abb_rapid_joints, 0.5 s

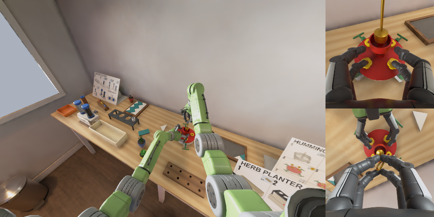R joints 2 40 33 42 116 153 87, 650 -220 206, 0 0 -100, 89 45 0, 0, tips 18 -5 146, 18 8 146, -18 7 146, -18 -6 146. L joints -26 15 24 54 51 -52 58, 632 -189 79, 47 -70 -53, -83 -56 0, 60, tips 18 38 147, 18 -38 147, -18 -38 147, -18 38 147. Torso joints 801. Base. Camera 115 -4 778, 76 -4 -64, -5 -100 0
T_ROB_R: MoveAbsJ [2.2,39.5,33.4,41.6,115.7,152.6,87.0], vmax, fine, tool0;
T_ROB_R: g_MoveTo 0.0;
T_ROB_R: Set_thumb [18.4,-5.0,146.1];
T_ROB_R: Set_index [18.4,7.9,146.2];
T_ROB_R: Set_middle [-18.4,6.9,146.0];
T_ROB_R: Set_ring [-18.4,-6.2,146.0];
T_ROB_L: MoveAbsJ [-25.9,14.8,23.7,53.8,51.1,-52.2,58.1], vmax, fine, tool0;
T_ROB_L: g_MoveTo 59.7;
T_ROB_L: Set_thumb [18.4,38.1,146.6];
T_ROB_L: Set_index [18.4,-37.5,146.6];
T_ROB_L: Set_middle [-18.4,-38.4,146.7];
T_ROB_L: Set_ring [-18.4,37.7,146.9];
Set_torso [801.4];
Set_base [0.0,0.0,0.0];

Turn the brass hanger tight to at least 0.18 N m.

T_ROB_R: MoveAbsJ [2.4,42.5,27.1,45.9,112.8,156.2,144.6], vmax, fine, tool0;
T_ROB_R: Set_thumb [18.4,-2.7,145.1];
T_ROB_R: Set_index [18.4,4.9,144.2];
T_ROB_R: Set_middle [-18.4,3.7,144.3];
T_ROB_R: Set_ring [-18.4,-2.3,144.0];
T_ROB_L: MoveAbsJ [-26.0,15.5,22.6,52.6,50.7,-51.1,57.3], vmax, fine, tool0;
T_ROB_L: g_MoveTo 60.1;
T_ROB_L: Set_thumb [18.4,38.3,146.7];
T_ROB_L: Set_index [18.4,-37.8,146.7];
T_ROB_L: Set_middle [-18.4,-46.0,146.8];
T_ROB_L: Set_ring [-18.4,40.4,148.2];
Set_base [0.1,0.0,0.0];
